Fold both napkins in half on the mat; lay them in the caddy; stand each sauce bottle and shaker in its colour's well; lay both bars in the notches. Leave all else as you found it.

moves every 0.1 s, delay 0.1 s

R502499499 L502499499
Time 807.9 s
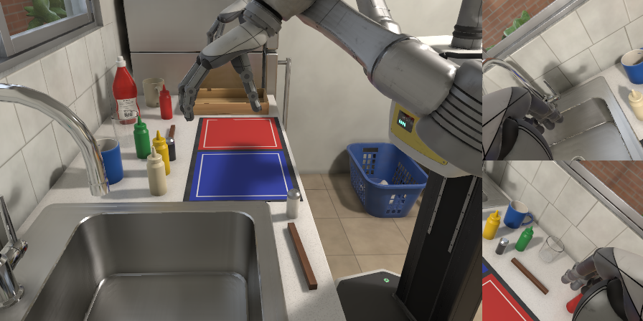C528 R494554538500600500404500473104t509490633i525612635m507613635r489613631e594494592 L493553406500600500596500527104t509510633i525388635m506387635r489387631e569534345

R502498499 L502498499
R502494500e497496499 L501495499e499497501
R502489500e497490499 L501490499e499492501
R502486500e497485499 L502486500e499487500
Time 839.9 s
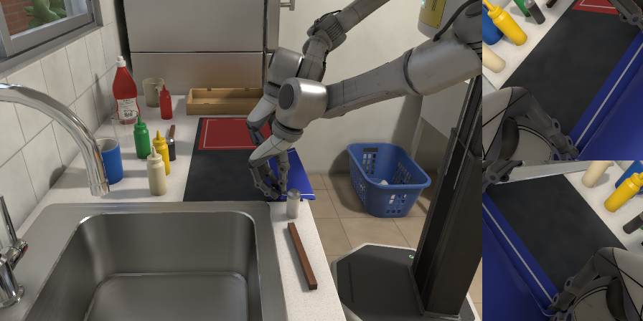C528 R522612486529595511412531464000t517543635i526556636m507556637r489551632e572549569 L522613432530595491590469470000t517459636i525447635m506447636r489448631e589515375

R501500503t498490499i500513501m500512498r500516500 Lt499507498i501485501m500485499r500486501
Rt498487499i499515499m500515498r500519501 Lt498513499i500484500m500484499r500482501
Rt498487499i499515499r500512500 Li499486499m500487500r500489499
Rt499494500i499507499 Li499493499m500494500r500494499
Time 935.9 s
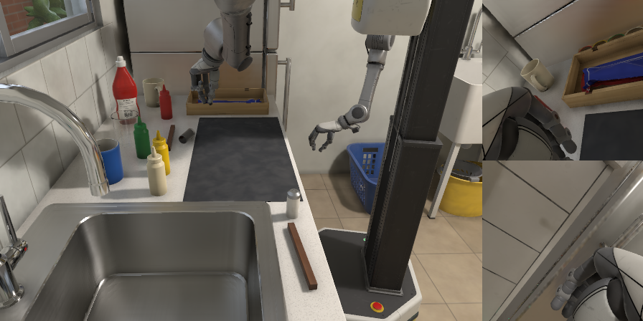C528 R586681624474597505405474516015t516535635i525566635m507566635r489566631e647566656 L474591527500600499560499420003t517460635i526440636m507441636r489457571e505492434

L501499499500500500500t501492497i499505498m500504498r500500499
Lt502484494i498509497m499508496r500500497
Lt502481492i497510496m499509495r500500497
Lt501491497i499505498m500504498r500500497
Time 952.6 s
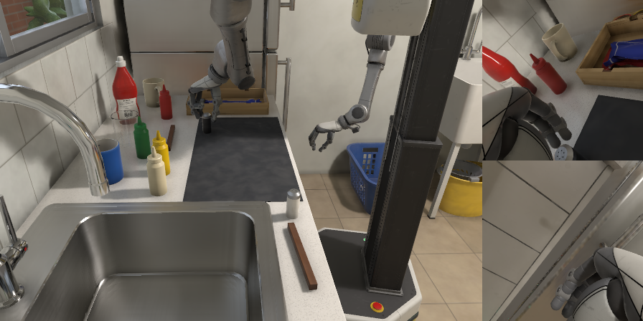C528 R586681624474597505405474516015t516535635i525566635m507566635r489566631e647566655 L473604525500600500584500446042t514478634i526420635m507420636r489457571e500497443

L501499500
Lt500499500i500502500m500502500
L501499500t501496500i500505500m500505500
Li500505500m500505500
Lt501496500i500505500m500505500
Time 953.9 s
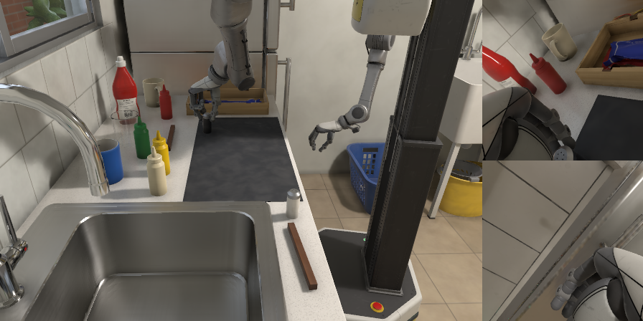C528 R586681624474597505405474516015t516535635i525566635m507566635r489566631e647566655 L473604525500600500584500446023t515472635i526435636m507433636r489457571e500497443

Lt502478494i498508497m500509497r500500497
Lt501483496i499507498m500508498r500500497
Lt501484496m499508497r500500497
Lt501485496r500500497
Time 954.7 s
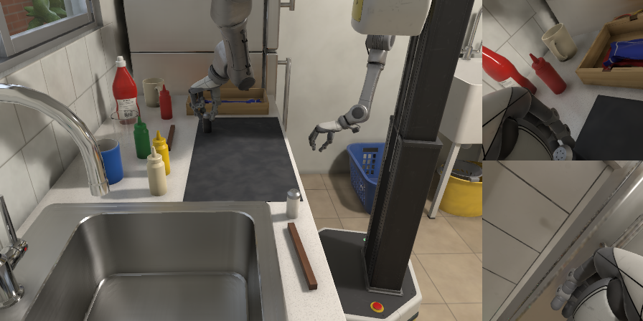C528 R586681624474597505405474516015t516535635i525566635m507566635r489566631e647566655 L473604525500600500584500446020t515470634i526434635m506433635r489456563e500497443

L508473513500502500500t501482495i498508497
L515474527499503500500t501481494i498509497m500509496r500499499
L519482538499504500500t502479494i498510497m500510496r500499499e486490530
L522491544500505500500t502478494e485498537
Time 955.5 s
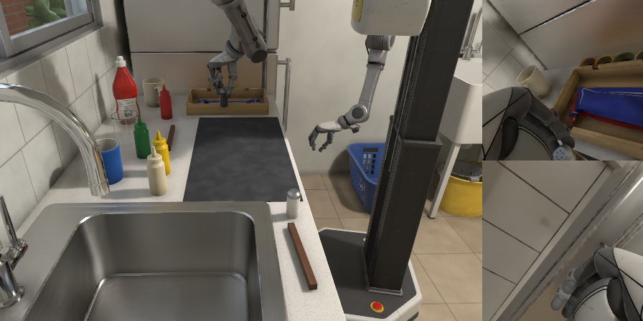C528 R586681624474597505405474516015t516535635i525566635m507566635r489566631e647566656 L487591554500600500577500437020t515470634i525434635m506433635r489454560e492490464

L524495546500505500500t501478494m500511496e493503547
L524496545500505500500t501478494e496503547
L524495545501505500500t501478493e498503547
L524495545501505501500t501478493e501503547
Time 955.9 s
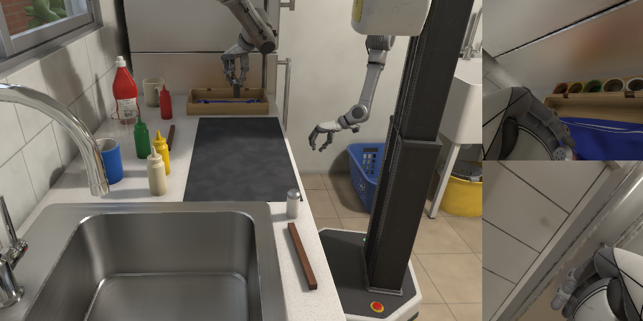C528 R586681624474597505405474516015t516535635i525566635m507566635r489566631e648566656 L497589574500600500572499431020t515470634i525434635m507433636r489454560e489491484

L524495545500505501500t501478493e504504547
L524495545500506500500t501478493e506501546
L525496545501506500500t501478493e508501543
L524496544501505500500t501478493e510503542
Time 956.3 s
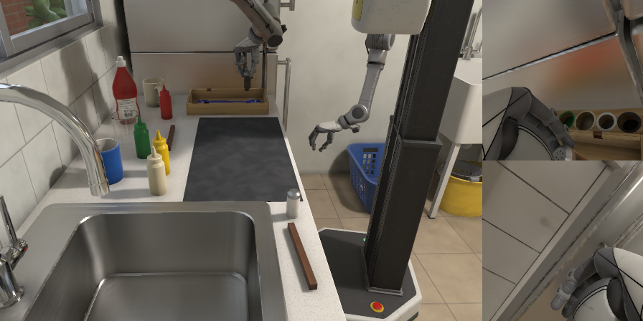C528 R586681624474597505405474516015t516535635i525566635m507566635r489566631e647566655 L507588595500600499566499425020t515470634i525434635m507433636r489454560e490491505

L523494542501505500500t501478493e512499541
L521497538501505500500t501478493
L514504526t501478493
L508509512t500478493
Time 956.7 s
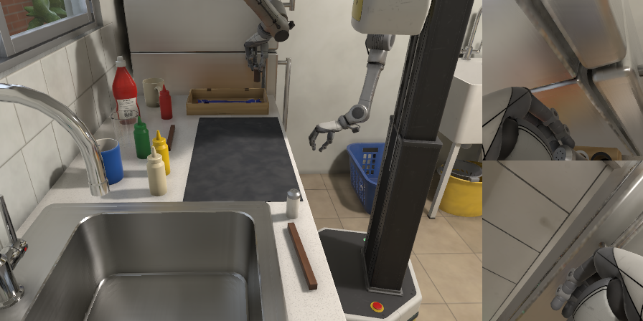C528 R586681624474597505405474516015t516535635i525566635m507566635r489566631e647566655 L516587613500600500560499420020t515470634i525434635m507433636r489454560e495492523

L503507503t500478493
Lt500478493
Lt500478493
Lt500478493
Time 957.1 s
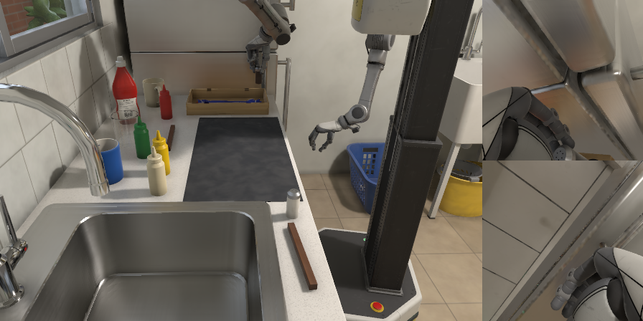C528 R586681624474597505405474516015t516535635i525566635m507566635r489566631e647566655 L517590615500600500560500420020t515470634i525434635m507433636r489454560e496495526

Lt500478493
Lt500478493i499510497
L500499498t500478493
L500499497t500478493
Lt500479493
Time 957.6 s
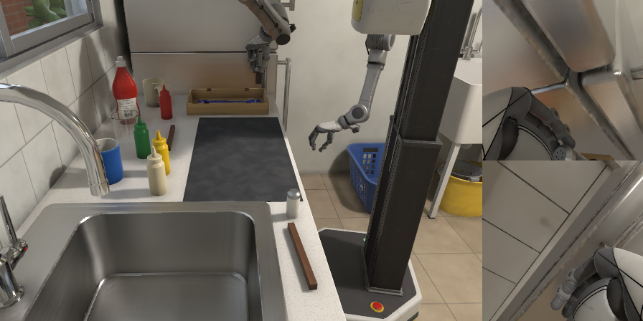C528 R586681624474597505405474516015t516535635i525566635m507566635r489566631e647566655 L517590615500600500561500420020t515469634i526434635m507433636r489454560e496495526

Lt500479493
Lt500479493
Lt500479493
L501503500499501501500t500479493
L500510503498501501500t500479494
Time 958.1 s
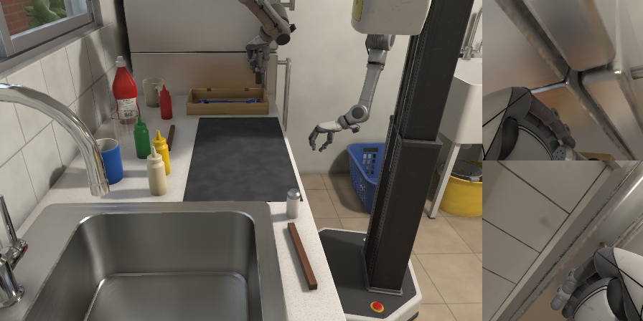C528 R586681624474597505405474516015t516535635i525566635m507566635r489566631e647566655 L517590615500600500560500420020t515469634i526434635m507433636r489454560e496495526

L501514503498500501500t500479494e506508512
L501513502t500479494e504507507
L501512500t500479493
L501512498t500479493
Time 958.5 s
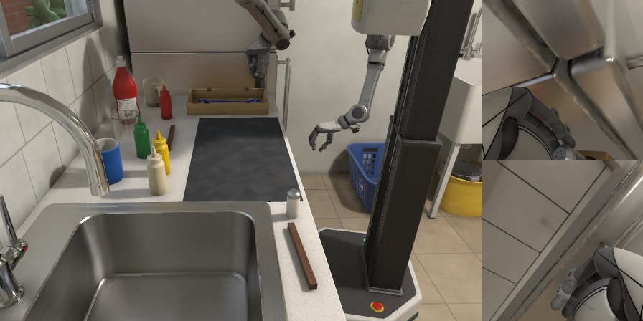C528 R586681624474597505405474516015t516535635i525566635m507566635r489566631e647566655 L517596617499600498560499420020t515470634i526434635m507433636r489454560e498498529

L501512498t500479493
L501513499t500479494
L501511499t500479494
Lt500479494
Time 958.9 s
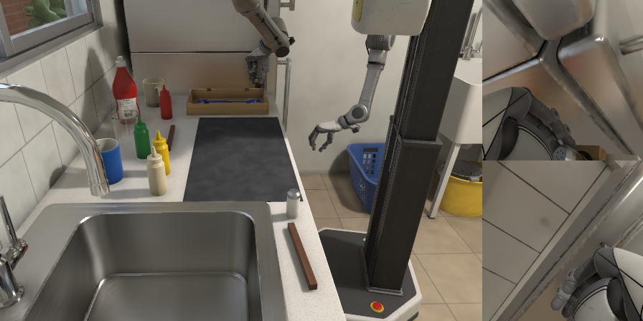C528 R586681624474597505405474516015t516535635i525566635m507566635r489566631e647566655 L517603616499600498560499420020t515470634i526434635m507433636r489454560e499504529

Lt500479494
Lt500478493
Lt500478493
Lt500489497i499505498m500506497
Lt500501500i500501500m500501500
Li500499500m500499500
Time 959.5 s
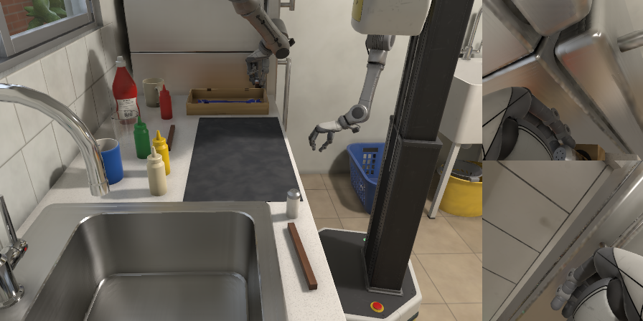C528 R586681624474597505405474516015t516535635i525566635m507566635r489566631e647566655 L517603617499600498560499420020t515470634i526434635m507433636r489454560e499505529

hold
Lt500499500i500499500m500499500
Lt500501500i500498500m500499500
Lt499504500i500494500m500495500r500500501
Lt499508500i499490500m500490500r500502505
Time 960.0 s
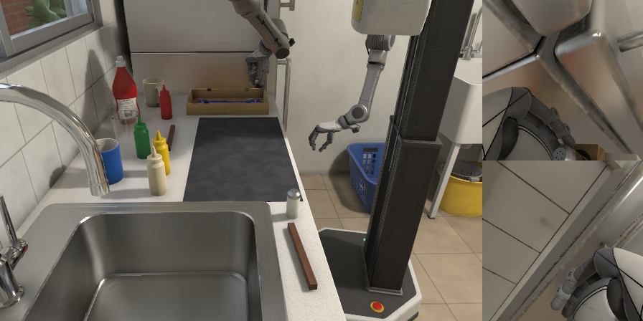C528 R586681624474597505405474516015t516535635i525566635m507566635r489566631e647566655 L517603616499600498560499420025t515473634i527432636m507431636r489454560e499505529

Lt499506500i499491500r500501506
Lt500502500r500501506
Lt500498500r500501506
hold
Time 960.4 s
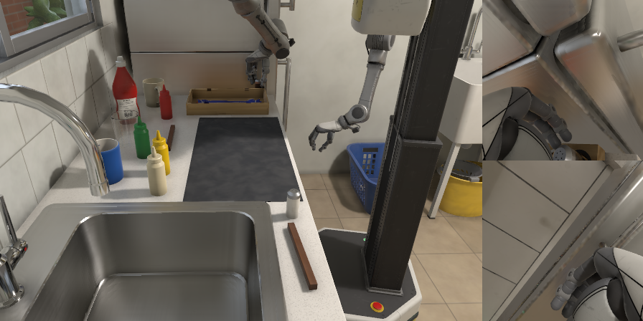C528 R586681624474597505405474516015t516535635i525566635m507566635r489566631e647566655 L517603617499600498560499420041t514479634i526422636m507421636r489455567e499505529

Lr500501503
hold
hold
L501487499e499489502
L500475496t500501500i500499500e496478499
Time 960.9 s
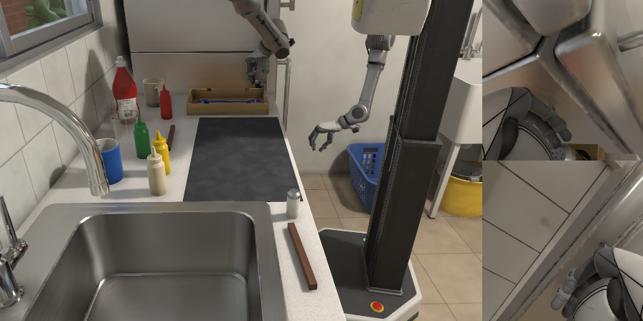C528 R586681624474597505405474516015t516535635i525566635m507566635r489566631e647566655 L517603616499600498560499420039t514477634i526422636m507421636r489457571e499505529

L497472483500502500500m500499500e491475488
L495476468500504500500i500499500e486475473
L492485455500506500500t500501500e484482461
L490494448500507500500e484489451
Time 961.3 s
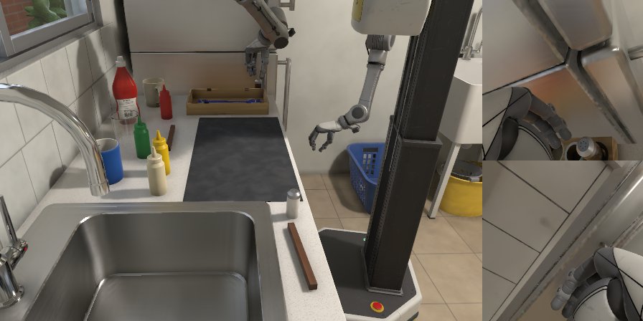C528 R586681624474597505405474516015t516535635i525566635m507566635r489566631e647566655 L515592607498600498557500418041t514478634i526421636m507420636r489457571e495495523

L489499446500507499500e487495449
L490499447500507499500e490493447
L490499446500507499500e493493447
L490500445499507499500
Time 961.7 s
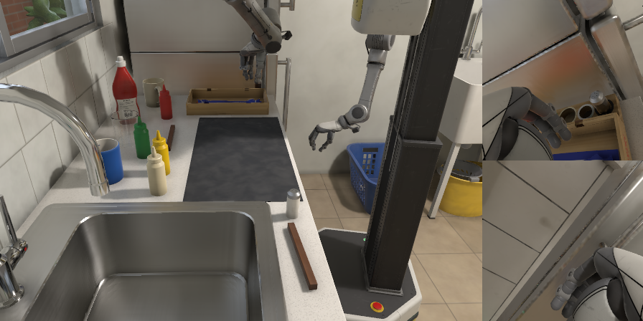C528 R586681624474597505405474516015t516535635i525566635m507566635r489566631e647566655 L510591585498600499548500412042t514478634i526421636m507420636r489457571e489491500

L489499445499507499500
L489500446500507499500e503491442
L490500446500507499500
L490500446500507499500
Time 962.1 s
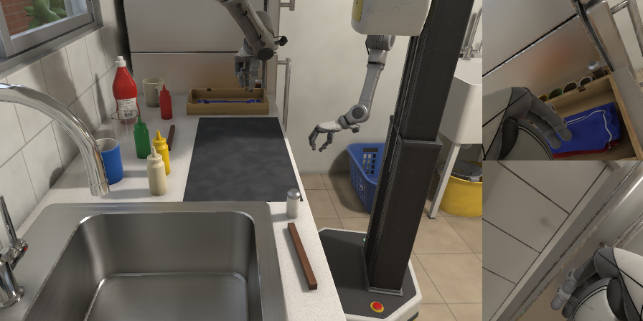C528 R586681624474597505405474516015t516535635i525566635m507566635r489566631e647566655 L506591561498600499538500408042t514478634i526421636m507420636r489457571e490489475

L490500445500507499500
L489499445500507499500e519487448
L489499446499507499500e522488451
L490500446499507500500e525491453
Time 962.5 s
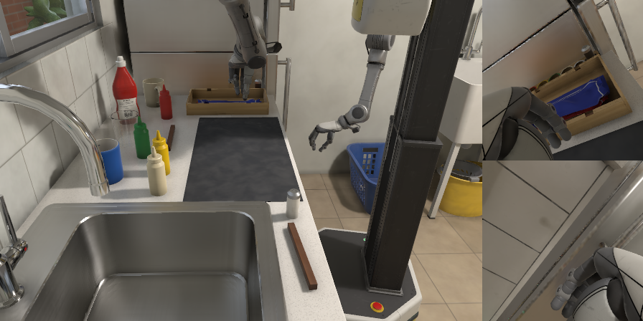C528 R586681624474597505405474516015t516535635i525566635m507566635r489566631e647566655 L501590538499600500528500404042t514478634i526421636m507420636r489457571e497485450

L492500446500506500500e528492454
L493499446500506499500
L496499445500505499500
L498499445500504499500
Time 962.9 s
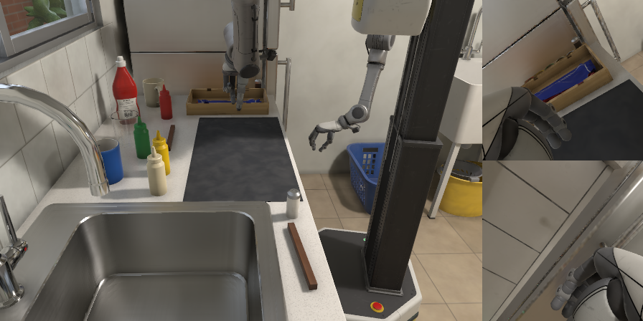C528 R586681624474597505405474516015t516535635i525566635m507566635r489566631e647566655 L498590515499600500519500402042t514478634i526421636m507420636r489457571e510482429

L501499446499504499500
L503499447499504499500
L506499447500503499500
L508500447500502500500
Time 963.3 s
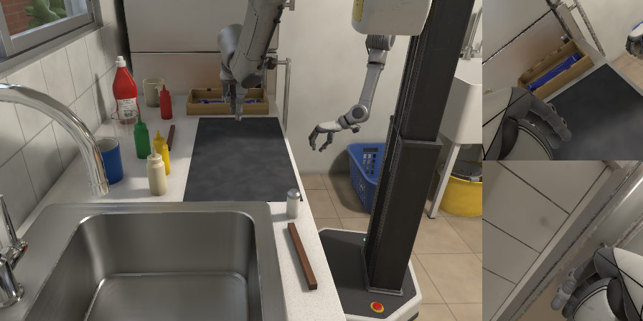C528 R586681624474597505405474516015t516535635i525566635m507566635r489566631e647566655 L499590491500600500513500401042t514478634i526421636m507420636r489457571e526479413

L511499447
L514499448
L517499449
L519499451
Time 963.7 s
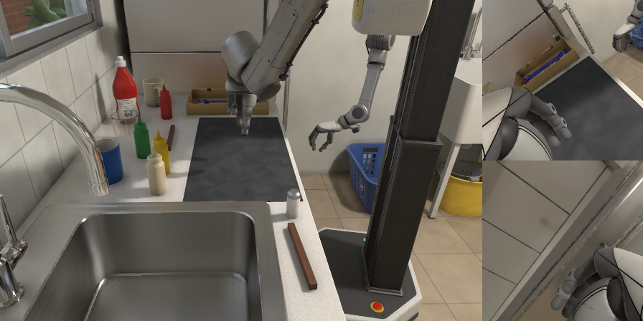C528 R586681624474597505405474516015t516535635i525566635m507566635r489566631e647566655 L504589467499600501511501401042t514478634i526421636m507420636r489457571e544477402

L520499451
L522499452499499499500
L523499452499498499500
L523499452500498500500
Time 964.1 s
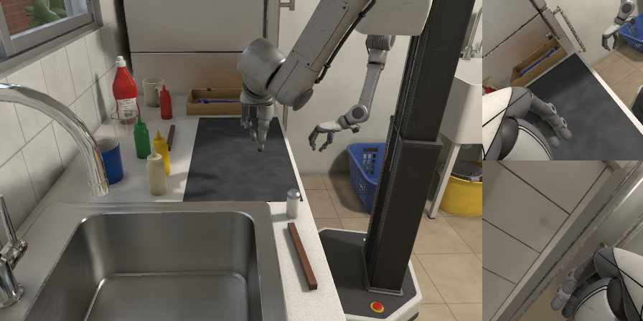C528 R586681624474597505405474516015t516535635i525566635m507566635r489566631e647566655 L513589446500600500512500401042t514478634i526421636m507420636r489457571e559473397

L524499453500498500500
L524499453499498499500
L523499454499498499500
L521500459
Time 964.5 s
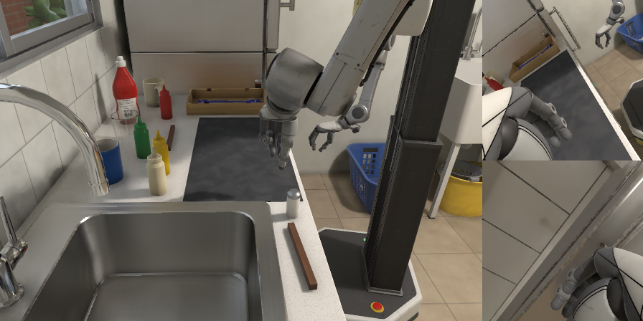C528 R586681624474597505405474516015t516535635i525566635m507566635r489566631e647566655 L523589424500600501515501401042t514478634i526421636m507420636r489457571e570468396

L515503471499499500500
L509506483499499500500
L505504493
hold
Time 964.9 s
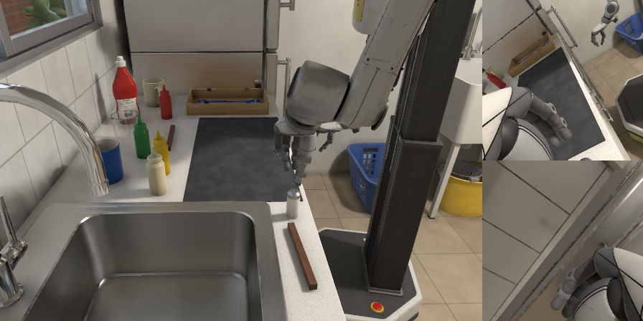C528 R586681624474596505405474516015t516535635i525566635m507566635r489566631e647566655 L529590413500600501517501401042t514478634i526421636m507420636r489457571e572467396

hold
L500499501
L500501501
L501509503
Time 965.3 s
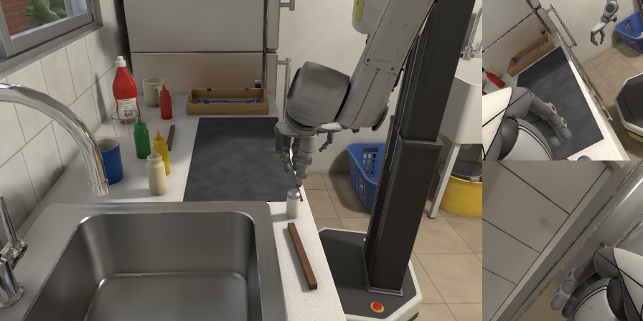C528 R586681624474597505405474516015t516535635i525566635m507566635r489566631e647566655 L529591413500600500517500401042t514478634i526421636m507420636r489457571e572467396

L501517505
L501522504
L501524502
L501520502
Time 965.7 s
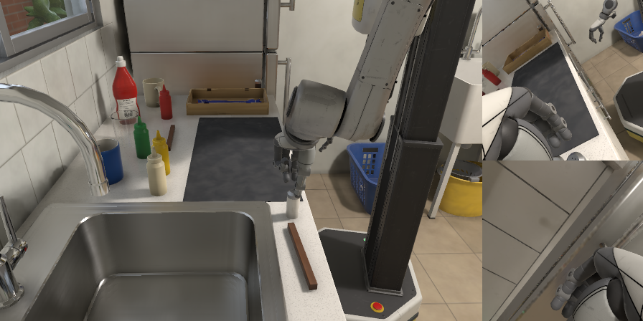C528 R586681624474597505405474516015t516535635i525566635m507566635r489566631e647566655 L529599414500600500517500401042t514478634i526421636m507420636r489457571e568471396

L501514501
L501507501
hold
hold
